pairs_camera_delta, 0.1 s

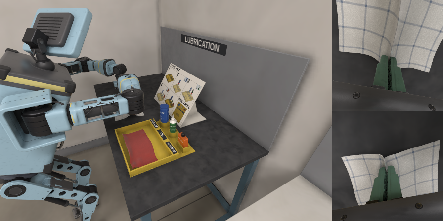R -241 -4 1099, 2 84 54, -93 21 -31, 3. L -319 -107 1261, 0 85 53, -93 20 -31, 3. Base. Camera 629, -1 -84 -53

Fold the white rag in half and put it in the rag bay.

R: position x=+6 y=-5 z=-6 grip=+2 | L: position x=+4 y=-4 z=-6 grip=+3 | base forward=+0 left=+0 turn_left=+0.0
